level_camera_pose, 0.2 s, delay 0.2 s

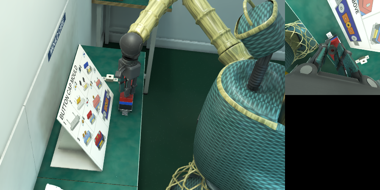R 36 981 1102, 1 100 0, -64 0 77, 23. Camera 1099, 7 67 74, 99 -10 0
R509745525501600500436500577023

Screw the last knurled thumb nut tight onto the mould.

R509747525500600500436500577015
